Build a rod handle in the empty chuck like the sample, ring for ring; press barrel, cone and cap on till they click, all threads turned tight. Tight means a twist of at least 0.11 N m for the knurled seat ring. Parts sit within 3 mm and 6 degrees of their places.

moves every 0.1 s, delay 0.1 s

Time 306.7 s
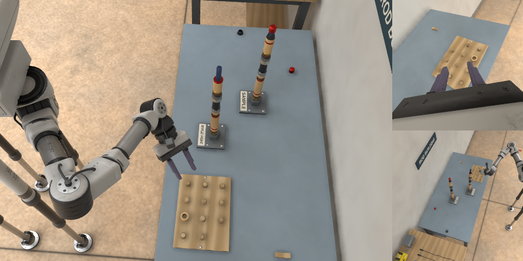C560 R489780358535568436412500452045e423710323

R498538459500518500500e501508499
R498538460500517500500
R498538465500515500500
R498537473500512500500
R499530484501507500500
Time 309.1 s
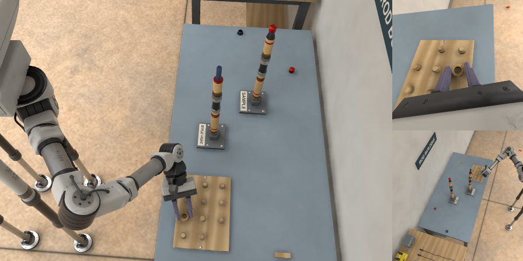C560 R487809339517568429403500477028e424725322

hold
R500500500500500500497
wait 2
R500494500
R500486500
R500476501
R500471504500499500500
R501468515500496500500
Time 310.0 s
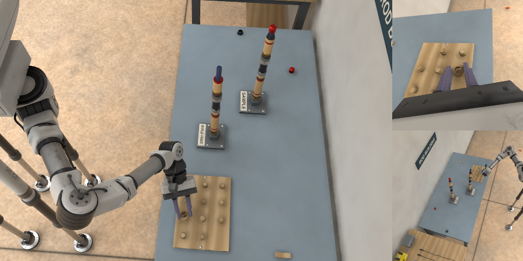C560 R487800339517568429403500477028e423720321

R503469528500493500500
R505470540500489500500
R505472546500488500500
R506472549500487500500
R506472550500487500500
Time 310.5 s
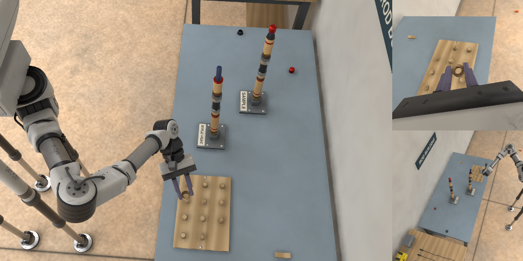C560 R489787356528568432407501462028e428713326

R506471548500486500500
R505469546500486500500
R506466545500485500500e513479517
R507463543500483500500
R507461541500482500500
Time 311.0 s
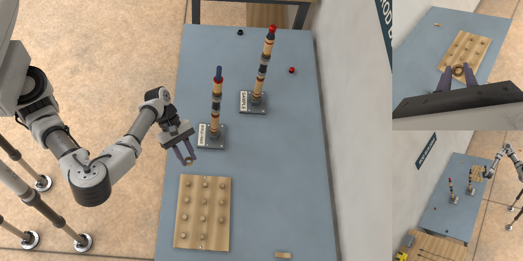C560 R493771379544568441420500441028e436704334

R506459538500482500500
R506458536500481500500
R507456533500480500500
R507455530500480500500
R506455528499480500500
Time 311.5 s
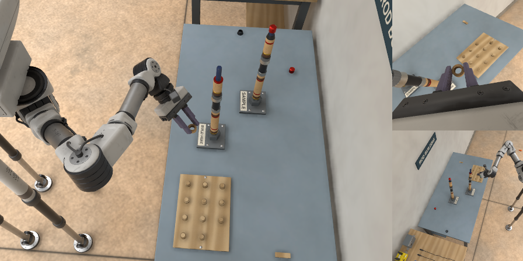C560 R496750397560569459443500418028e434694337

R506456526500480500500e497504495
R506455524500480499500e499511493
R507456522500481499500
R506455522500481499500
R506455523500480500500
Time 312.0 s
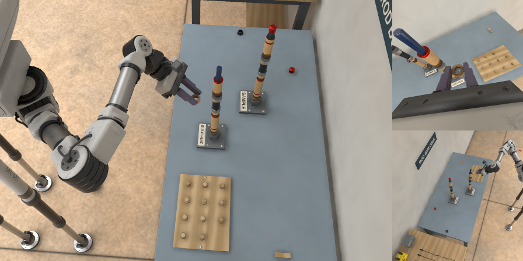C560 R500727410571568481474500403028e432694335

R506456522500481500500
R509461520500484500500
R512467516500487499500
R514477510500492499500
R514486504500496500500
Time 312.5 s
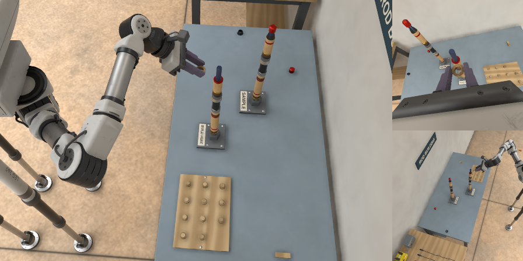C560 R504708419573568502502500400028e433692337

R509494502
R504498500
hold
hold
hold
R505501500
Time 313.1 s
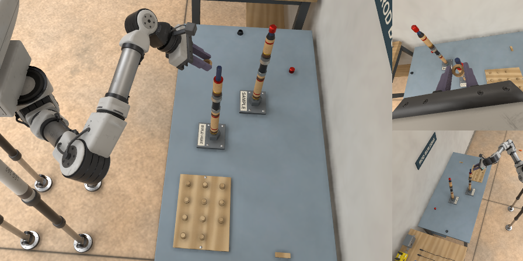C560 R508705420573568503504500400028e434692338

R510501501
R516501501
R518501501
R517500500
R513501501
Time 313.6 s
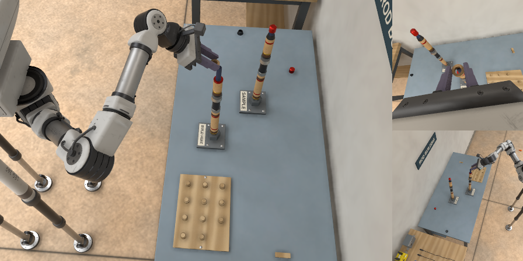C560 R515706420573569503504500400028e437692340

R507503501
R503505500
R500507499
R500508499
R500511500
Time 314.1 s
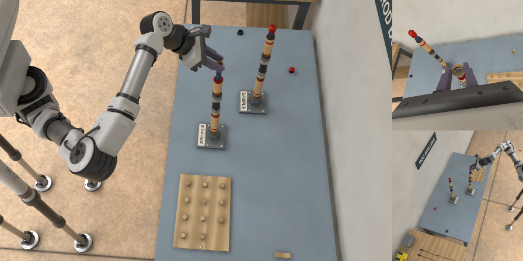C560 R517709420573568503504500400028e438694340

R500515501
R500522501
R501526501
R501524500
R500518500500500500516
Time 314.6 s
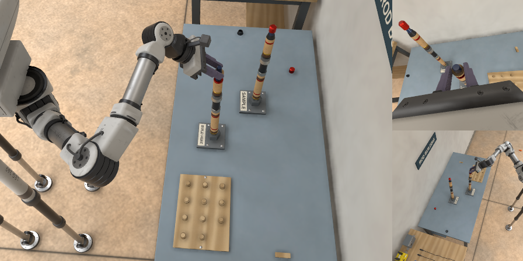C560 R517719420573568503504500400028e438698339

R499510500
hold
hold
hold
hold
R494497500
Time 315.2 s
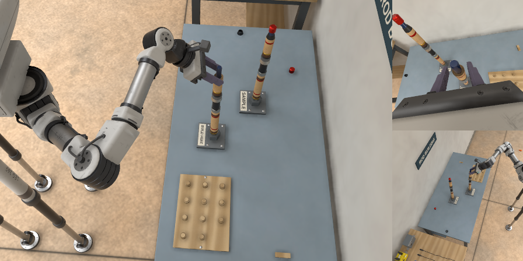C560 R516721420573568503504500400044e438699338

R486494500
R476490499
R471490500
R474496506500498501500
R482506513500496503500
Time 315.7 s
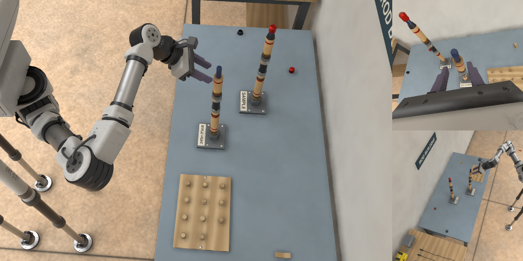C560 R505718422573569504506500400044e435697336

R492519524499493505500
R497530532499490506500
R500536539499488507500
R500538541499488507500
R500538542498488507500
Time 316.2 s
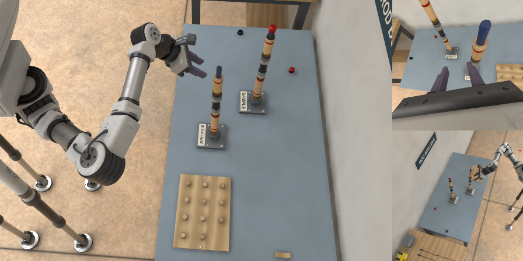C560 R504732437564576514521500402044e444701343

R499538541498488507500
R500536539498488507500
R499533536498489506500
R500524527499492504500
R499516518499495503500
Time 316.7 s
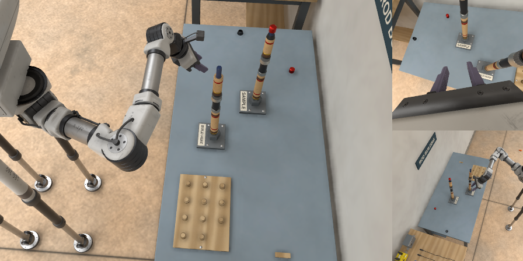C560 R504749456552583522539500408044e455708355

R500507508
hold
R500500500500499500500
hold
hold
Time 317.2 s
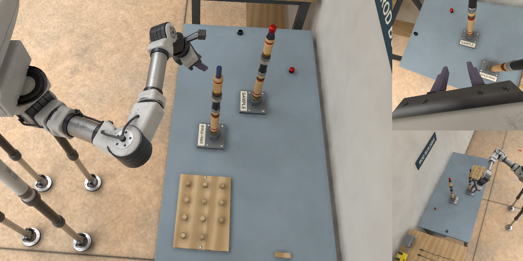C560 R504751458550583523542500409044e456709356

hold
B500501500
B501505500
B502510500
B504517500
B505522500
B506527500
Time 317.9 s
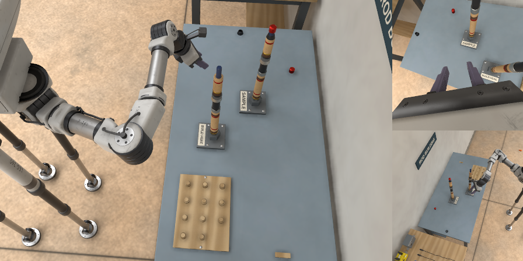C560 R505751463550583523542500409044e458709362

B507531500
B508536500
B508539500
B509542500
B510544500
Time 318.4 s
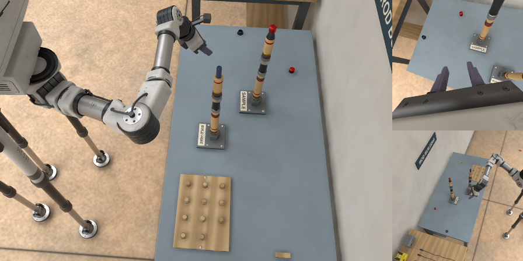C560 R509751479550583523542500409044e462709380

B510546500
B510546500
B510546500
B510545500
B509543500
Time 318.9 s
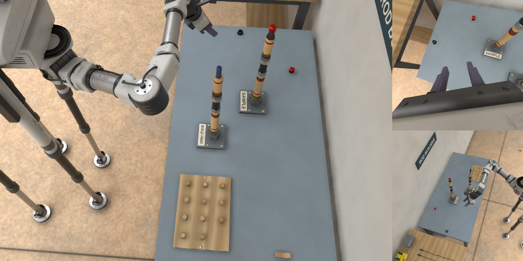C560 R514751502550583523542500409044e467709403

B509541501
B508538501
B507534500
B506530500
B506525500
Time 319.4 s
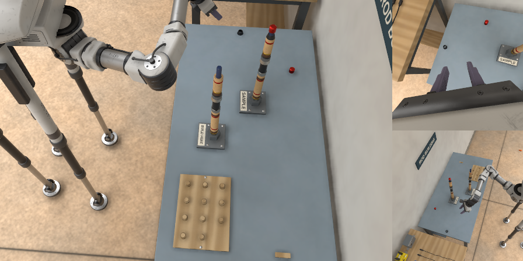C560 R519751522550583523542500409044e472709422

B505520500
B503515500
B502509500
hold
hold
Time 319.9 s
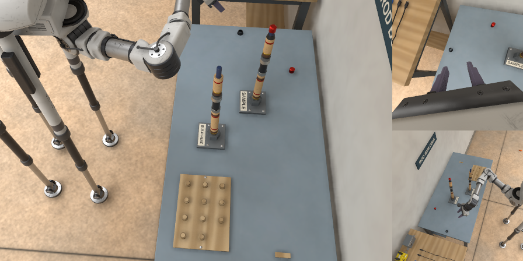C560 R521751530550583523542500409044e474709428

hold
hold
hold
hold
R503505503500500501500
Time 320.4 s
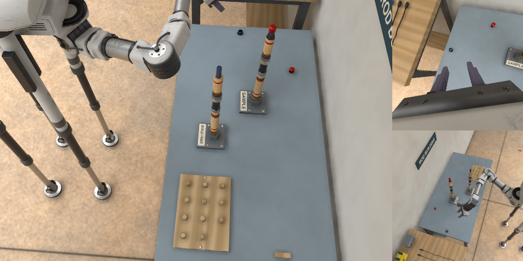C560 R521751530550583523542500409044e474709428

R508512507
R514523513499501503500
R520532518498501504500
R524539522497501505500
R526542524498501505500
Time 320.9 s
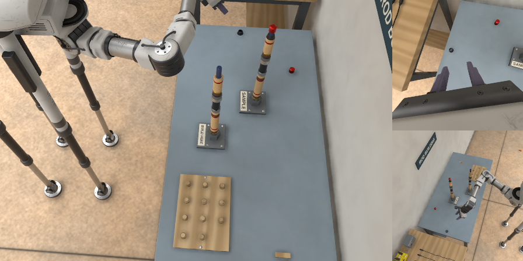C560 R528763536546587520541500409044e479714437

R526543525498502505500
R526543525498502505500
R526543525498502505500
R526543524498501505500
R527543524498501504500
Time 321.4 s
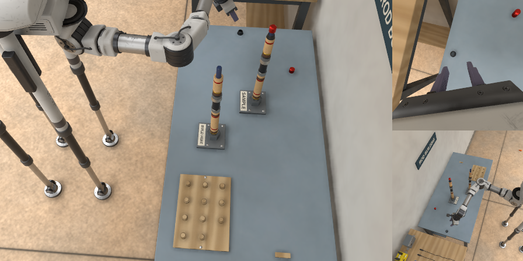C560 R541785549538591516539500408044e486725456

R526543524498501504500
R523543522498501504500
R518541517499501503500
R511532510500501502500
R505522504
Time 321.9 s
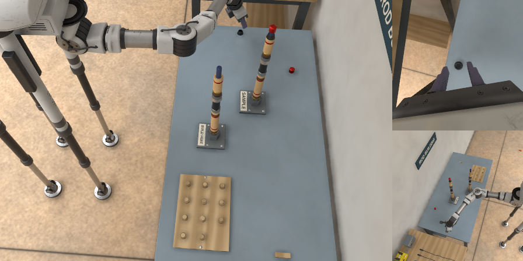C560 R551804558532594513537500407044e487736474

R502510501
R500504500
hold
hold
hold
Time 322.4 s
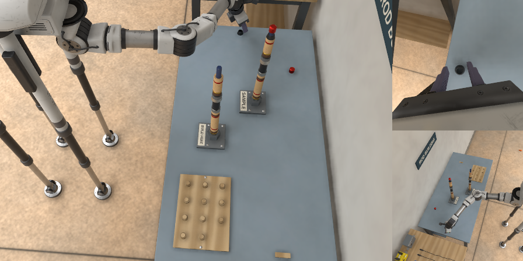C560 R552808558532594513537500407044e487738475

R500501499
R499502499
R497504499
R496505499
R497505498
R498505498
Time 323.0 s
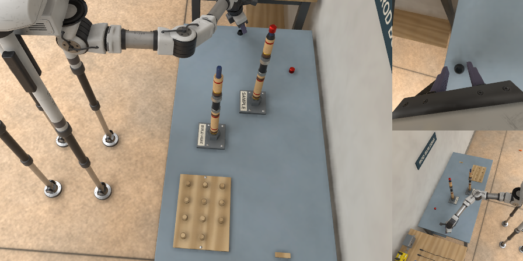C560 R550810557532594513537500407044e487738474

R498505499
R498506500
R499506500
R500506500
R501506500
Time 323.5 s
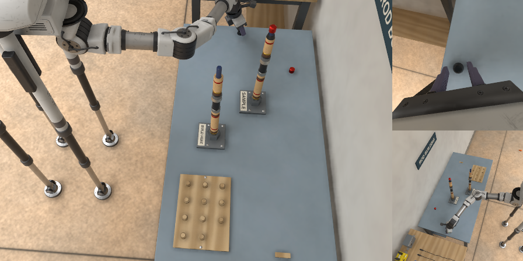C560 R550813557532594513537500407044e487740473

R500506500
R500506500
R500506500
R500506500
R500506500
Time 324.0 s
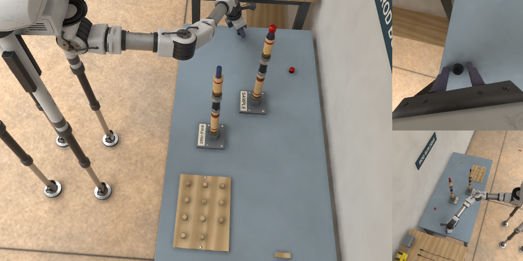C560 R550815557532594513537500407044e486741474

R500500500
hold
hold
hold
hold
hold
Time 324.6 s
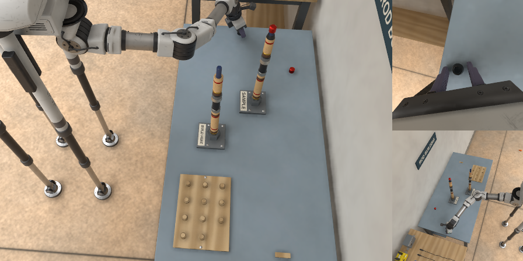C560 R550815557532594513537500407044e486741474

hold
R500499500500500500480
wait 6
R500500500500500500496
hold
hold
R500494500
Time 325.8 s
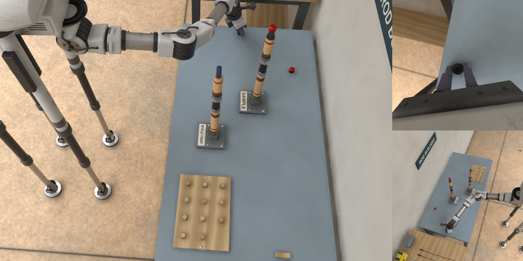C560 R550815557532594513537500407026e486741474

R499486500
R499475499
R498469496
R495466486500501500500
R490466473500502500500
